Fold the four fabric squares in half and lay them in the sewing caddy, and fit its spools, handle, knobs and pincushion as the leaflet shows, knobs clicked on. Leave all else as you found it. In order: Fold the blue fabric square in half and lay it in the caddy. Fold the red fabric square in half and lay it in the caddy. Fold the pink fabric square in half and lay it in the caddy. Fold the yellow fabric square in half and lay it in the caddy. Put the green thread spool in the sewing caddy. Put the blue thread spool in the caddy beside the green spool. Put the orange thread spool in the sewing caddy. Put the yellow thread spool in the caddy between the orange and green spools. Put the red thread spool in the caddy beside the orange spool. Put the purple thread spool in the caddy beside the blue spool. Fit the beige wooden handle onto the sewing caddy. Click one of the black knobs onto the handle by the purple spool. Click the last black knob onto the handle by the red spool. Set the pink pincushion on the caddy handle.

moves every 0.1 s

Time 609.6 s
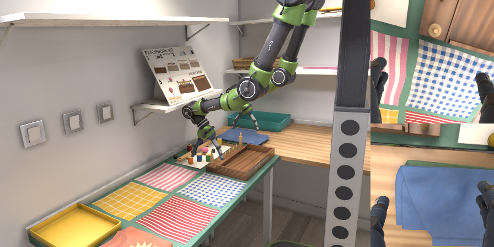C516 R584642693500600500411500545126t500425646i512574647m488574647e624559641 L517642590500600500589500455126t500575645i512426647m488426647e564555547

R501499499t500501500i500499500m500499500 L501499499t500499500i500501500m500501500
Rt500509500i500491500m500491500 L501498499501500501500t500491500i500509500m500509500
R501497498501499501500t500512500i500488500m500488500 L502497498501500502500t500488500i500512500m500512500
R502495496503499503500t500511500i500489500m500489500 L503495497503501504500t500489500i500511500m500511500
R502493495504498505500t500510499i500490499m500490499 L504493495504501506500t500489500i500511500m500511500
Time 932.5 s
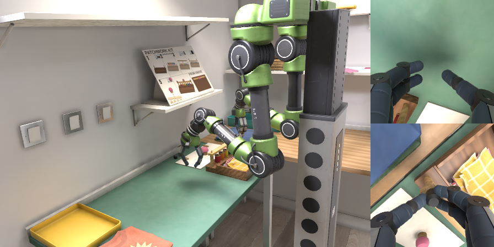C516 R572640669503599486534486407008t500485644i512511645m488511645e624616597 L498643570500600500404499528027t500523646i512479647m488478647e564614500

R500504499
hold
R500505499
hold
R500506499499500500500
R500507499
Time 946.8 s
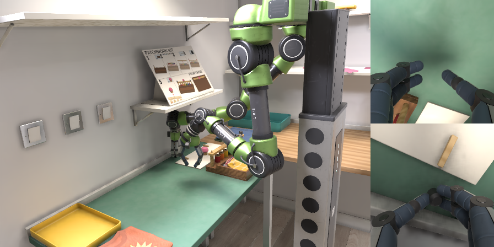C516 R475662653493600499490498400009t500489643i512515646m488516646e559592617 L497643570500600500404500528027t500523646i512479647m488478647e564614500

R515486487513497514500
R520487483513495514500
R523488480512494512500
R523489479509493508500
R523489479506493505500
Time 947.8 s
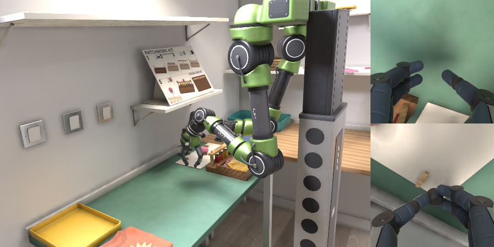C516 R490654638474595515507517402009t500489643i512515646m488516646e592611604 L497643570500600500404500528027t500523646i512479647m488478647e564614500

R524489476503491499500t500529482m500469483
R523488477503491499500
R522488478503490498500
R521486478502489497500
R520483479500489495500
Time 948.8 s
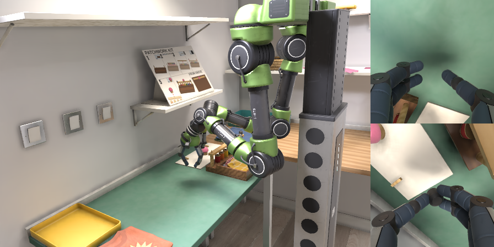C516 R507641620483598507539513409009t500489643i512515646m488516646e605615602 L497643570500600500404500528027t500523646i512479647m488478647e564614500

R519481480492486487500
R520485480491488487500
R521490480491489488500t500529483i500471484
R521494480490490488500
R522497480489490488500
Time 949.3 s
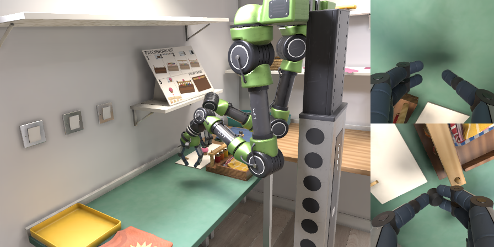C516 R516635611501600492556493417009t500489643i512515646m488516646e603614602 L497643570500600500404500528027t500523646i512479647m488478647e564614500

R521499482490492489500
R519501484491494490500
R515501487493496493500
R511501491494497495500
R507500494
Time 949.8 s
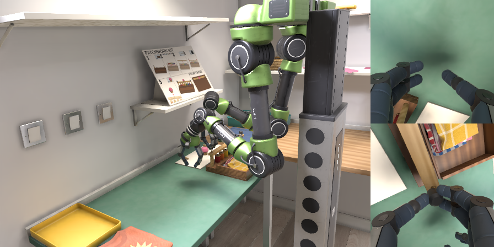C516 R522636605514597482560477423009t500489643i512515646m488516646e603614602 L497643570500600500404500528027t500523646i512479647m488478647e564614500

R504500497498499498500
hold
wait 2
R501500500
R501502500
R501503500
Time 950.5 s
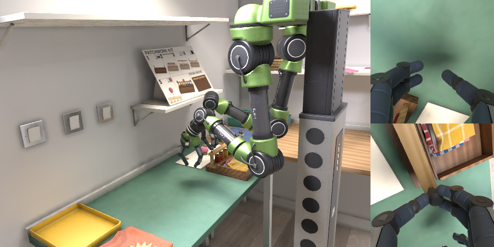C516 R523636605515597481560475424009t500489643i512515646m488516646e603614602 L497643570500600500404500528027t500523646i512479647m488478647e564614500

R501504500t500529484m500469482
R501504500
R501504500
R501504500
R501504500
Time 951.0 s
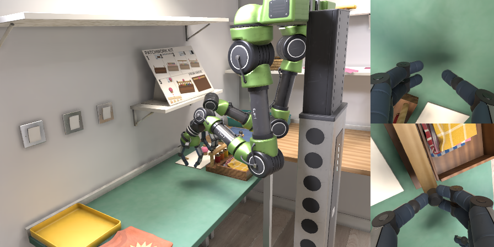C516 R523638605515597481560475424009t500488644i512514645m488515645e604614602 L497643570500600500404500528027t500523646i512479647m488478647e564614500

R501504500
R501504500
R501504500
R501504499
R501503499
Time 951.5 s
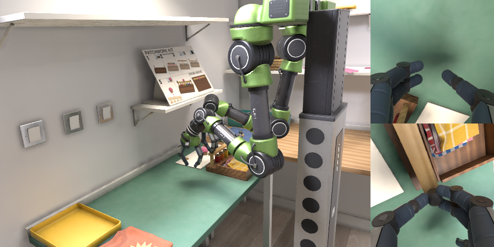C516 R523640605515597481560475424009t500488644i512514645m488515645e605614602 L497643570500600500404500528027t500523646i512479647m488478647e564614500

R501503500
R501504500
R501505500
R501499500
R501499500
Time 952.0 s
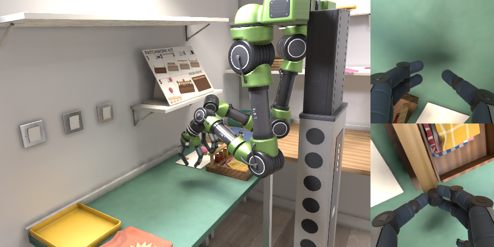C516 R523640605515597481560476424009t500488644i512514645m488515645e605614602 L498643570500600500404499528027t500523646i512479647m488478647e564614500

hold
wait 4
R500501500
R500502500
R501503500
R501504500
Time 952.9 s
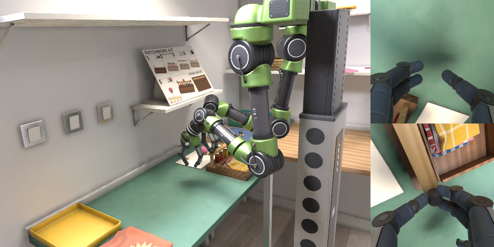C516 R523640605515597481560476424009t500488644i512514645m488515645e605614602 L498643570500600500404499528027t500523646i512479647m488478647e564614500

hold
R501505500
R501506500
R501507500
R501507500
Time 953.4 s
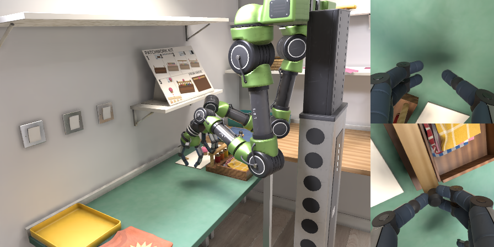C516 R523641605515597481560476424008t500488644i512514645m488515645e605615602 L498643570500600500404499528027t500523646i512479647m488478647e564614500

R501508500
R501508499
R501509499
R501510499t500532478i500474487m500473487
hold
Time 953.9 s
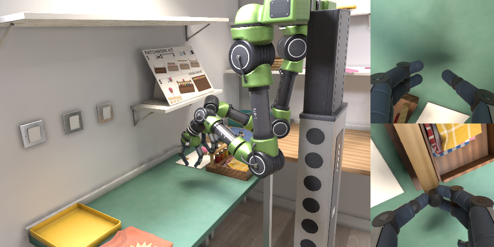C516 R522641605514597481560476424008t500489643i512514645m488514645e605615602 L498643570499600500404499528027t500523646i512479647m488478647e564614500

R502511499
R502511499t500530481
hold
hold
hold
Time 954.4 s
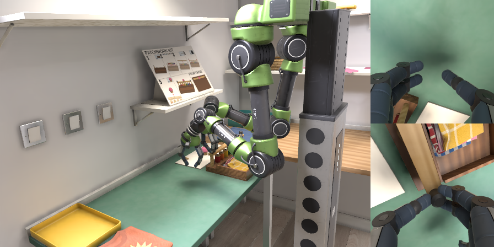C516 R522642605514597481561476424007t500492641i512516645m488516646e605615602 L498643570500600500404499528027t500523646i512479647m488478647e564614500

hold
R503510498
R503511498
R503512498
hold
R503513498
hold
R503514498
hold
R503515498
hold
R503516497
hold
R504517497
hold
R504518497
hold
R499500500500500500500
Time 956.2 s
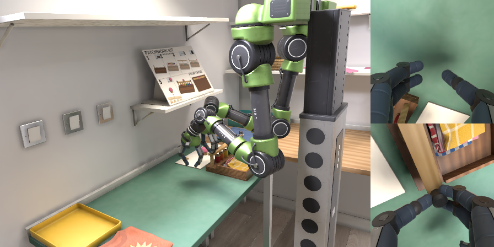C516 R522642606514597481561477424007t500493640i512518645m488518646e605615602 L498643570499600500404499528027t500523646i512479647m488478647e564614500

hold
hold
hold
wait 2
R500501500
R500500500
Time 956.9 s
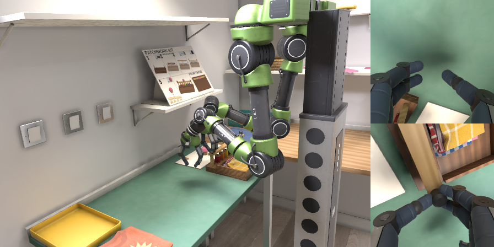C516 R522642606514597481561476424007t500494640i512518646m488518646e605615602 L498642570500600500404499528027t500523646i512479647m488478647e564614500

hold
R501499499
R501498499
hold
hold
R500498500
hold
R501497500
hold
hold
hold
R501499500
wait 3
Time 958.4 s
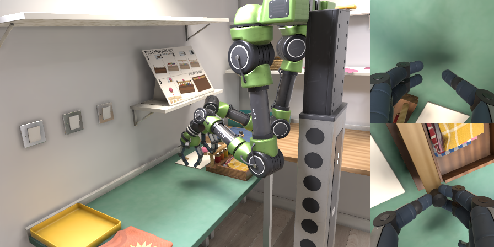C516 R522641606514597481561477424007t500493641i512517646m488518647e606615602 L497643570500600500404500528027t500523646i512479647m488478647e564614500

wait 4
Rt500519489i500478491m500477490
Rt500506497i500493498m500493498
Rt500499500i500501500m500501500
Rt500498500i500502500m500502500
R501500500t500497500i500503500m500503500
Rt500495500i500504499m500504499
Rt500485503i500509500m500508499
Rt500485504i500509500m500508499
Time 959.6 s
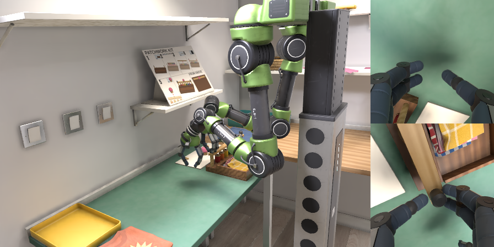C516 R522641606514597481561477424026t500482643i512525646m488525646e606615602 L497643570500600500404500528027t500523646i512479647m488478647e564614500

Ri500506500m500505500
Rt500494502i500501500m500501500
Rt500497501i500498500m500498500
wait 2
R501499499t500498500i500501500m500501500
R501494499t500490500i500509500m500509500
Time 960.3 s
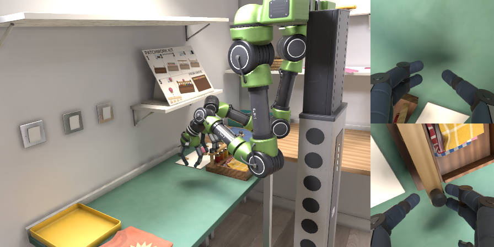C516 R522641606514597481561477424038t500472645i512527646m488527646e606615602 L497643570500600500404500528027t500523646i512479647m488478647e564614500

R501488500t500487500i500512500m500512500
R501481500501500500500
R501477500502500501500
R501478500503500502500
R500482501504500503500
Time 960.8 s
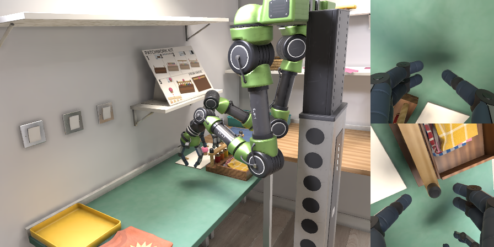C516 R522634606512598483561479424061t500460645i512538646m488538646e603614602 L497643570500600500404500528027t500523646i512479647m488478647e564614500

R498489508506500504500
R497495516507500506500
R495500526509499508500
R493502534509499509500
R493504537509499509500
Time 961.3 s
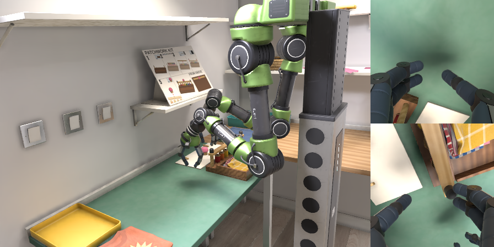C516 R520633614503600493563493423061t500460645i512539646m488538646e605615602 L497643570500600500404500528027t500523646i512479647m488478647e564614500

R494505537508500508500
R497506535508500507500
R499508532507500506500
R501511530506499506500
R502513530505499505500
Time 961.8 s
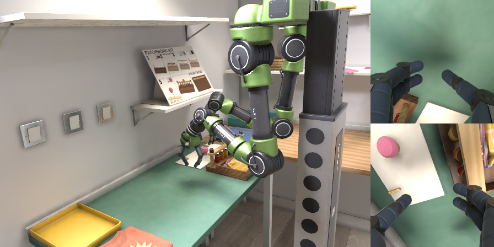C516 R518635627495600502563505423061t500460645i512539646m488538646e611615603 L497643570500600500404500528027t500523646i512479647m488478647e564614500

R503515529505499505500
R504516529504500505500
R504517529504500504500
R504518528503500503500
R503517528503499503500
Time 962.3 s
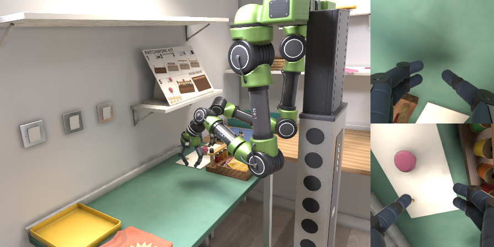C516 R519643641489599508563513424061t500460645i512539646m488538646e616616603 L498643570500600500404500528027t500523646i512479647m488478647e564614500

R502517529
R500515531501499501500
R498514533500499500500
R497513534499499499500
R496514533498499498500
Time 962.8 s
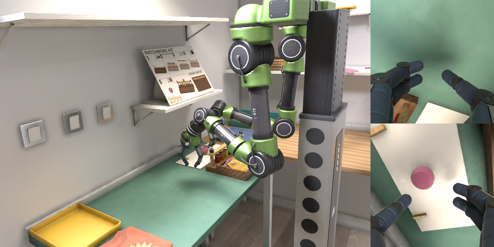C516 R519649652488599508564514425061t500460645i512539646m488538646e615616604 L498643570500600500404500528027t500523646i512479647m488478647e564614500

R496516525497499496500
R497519517496499495500
R497520509495499493500
R498521505494500491500
R499518502494500492500
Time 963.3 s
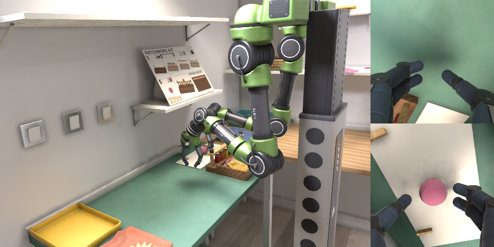C516 R517656659496600502566504425061t500460645i512539646m488538646e608615608 L498643570500600500404499528027t500523646i512479647m488478647e564614500

R500515500495500493500
hold
hold
hold
hold
R500502500t500504500i500496500m500496500
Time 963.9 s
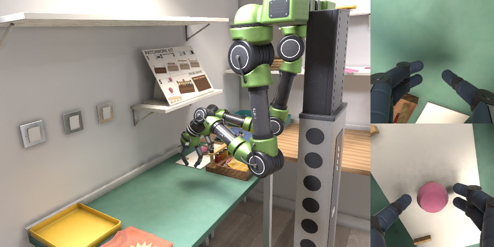C516 R517660659502600498566497425061t500460645i512539646m488538646e605614610 L498643570500600500404499528027t500523646i512479647m488478647e564614500

R500503500t500505500i500495500m500495500
Rt500505500
Rt500505500i500495500m500495500
Rt500505500i500495500m500495500
Rt500505500i500495500m500495500
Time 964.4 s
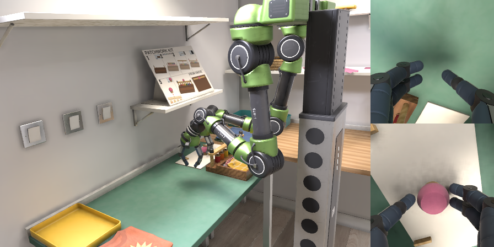C516 R517661660502600498566497425048t500467646i512532646m488532646e604614610 L497643570500600500404500528027t500523646i512479647m488478647e564614500

Rt500505500i500495500m500495500
Rt500505500i500495500m500495500
Rt500505500i500495500m500495500
Rt500501500i500499500m500499500
Rt500506498i500496499m500496499
Rt500511497i500492498m500492498
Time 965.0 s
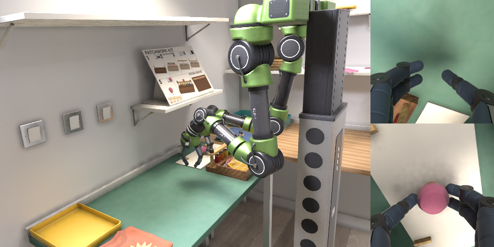C516 R517661660502600498566497425040t500471646i512528647m488528647e604614610 L498643570500600500404500528027t500523646i512479647m488478647e564614500

Rt500514496i500490498m500490498
Ri500490497
Ri500489497m500489497
hold
R501498499
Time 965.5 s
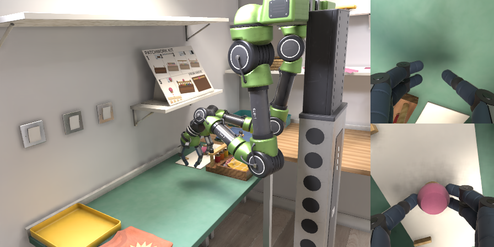C516 R517661660502600498566497425038t500472645i512528646m488528646e604614610 L497643570500600500404500528027t500523646i512479647m488478647e564614500

R502495499502500502500
R503490498503500504500
R504485497505500506500
R506480495505500506500
R510477493505500506500
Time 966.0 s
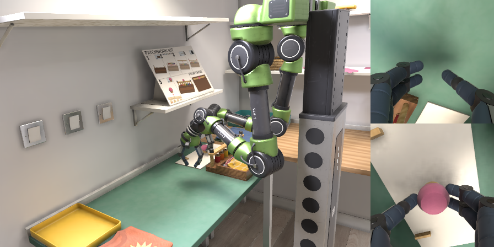C516 R518658659498600501566502425038t500472645i512527646m488528646e608615608 L497643570500600500404500528027t500523646i512479647m488478647e564614500

R512474490504501505500
R515474488503501504500
R517473487502500503500
R519475486502500502500
R520476485
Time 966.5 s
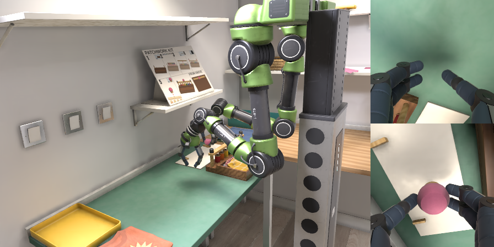C516 R523647655491599506565511425038t500472645i512528646m488528646e616616604 L497643570500600500404500528027t500523646i512479647m488478647e564614500

R520476485501500501500
R520476485500500500500
R520475485499500499500
R521476485497500497500
R521477484496500496500
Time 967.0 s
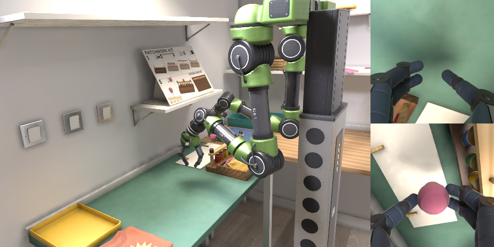C516 R531638649491599507565511425038t500472645i512528646m488528646e622616601 L498643570500600500404500528027t500523646i512479647m488478647e564614500

R521479484496500495500
R522483483496500494500
R523488482496500494500
R525494482496500495500
R524498482496500496500
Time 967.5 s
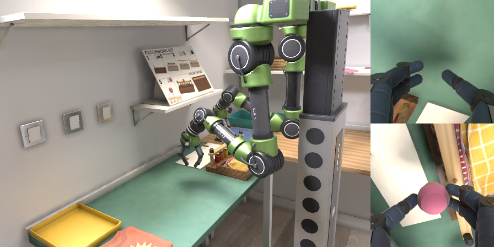C516 R539631643498600501566502425038t500472645i512527646m488528646e624616600 L497643570500600500404500528027t500523646i512479647m488478647e564614500

R522500484496500497500
R518501486496500497500
R514501489
R509501492
hold
